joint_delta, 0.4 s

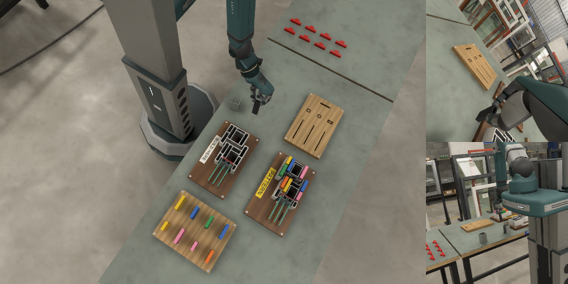R joints 103 48 124 -33 -18, -46 -476 999, -21 -5 -98, 2 -100 5, 9, tips 15 29 124, 16 61 125, 7 45 63. Torso joints 862. Base. Camera -573 -595 1960, 29 17 -94, 55 -84 2

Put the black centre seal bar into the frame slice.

R499500501499501491t501512496i502489496m500500500 B416500504
